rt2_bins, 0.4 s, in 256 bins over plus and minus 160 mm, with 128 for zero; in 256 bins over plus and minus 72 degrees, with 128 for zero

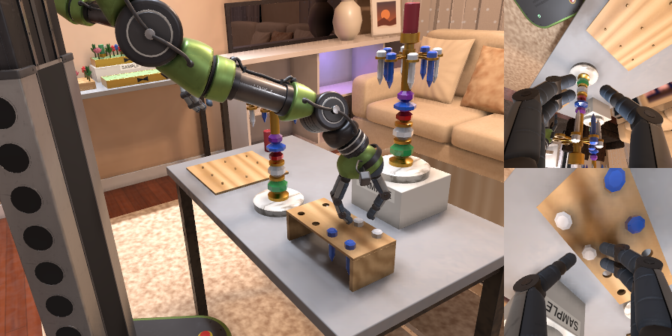R 569 -117 97, 2 0 -100, -100 2 -2, 31, tips 0 -24 145, 12 23 147, -12 23 147. L 220 238 269, 31 -14 -94, 42 91 0, 31, tips 0 25 145, 12 -24 147, -12 -24 147. Base. Camera 379 -888 538, -3 92 -39, 100 1 -7

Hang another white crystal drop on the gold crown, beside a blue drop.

0 128 128 124 128 128 128 194 128 128 128 128 128 128 128 128 128 128 128 128 128 128 128 193 128 128 128 128 128 128 128 128 128 128 128 128
